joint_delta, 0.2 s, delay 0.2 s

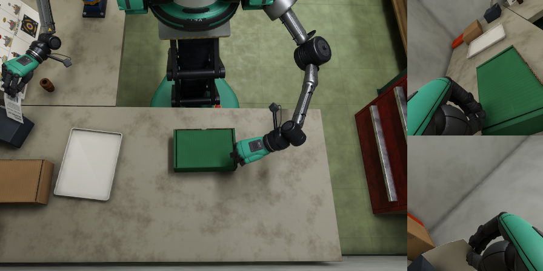R joints 63 128 -108 121 -62 -57 150, 300 -646 171, 61 -55 -58, 55 -24 80, 0, tips 16 42 123, 23 54 125, 7 52 125, -10 43 56, -22 41 51. L joints 63 40 -50 80 100 -71 -57, 560 116 126, 3 -19 -98, -14 97 -19, 0, tips 15 -41 124, 23 -50 125, 6 -49 125, -10 -41 60, -22 -40 55. Torso joints 236. Base. Camera 831 -54 1111, -33 5 -94, 8 100 3

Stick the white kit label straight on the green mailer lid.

R503469492632546417367500t501512496i499494498m499493496r500500500l500500500 Lt500497499i500502500m500501499r500500499l500500500 B500500500
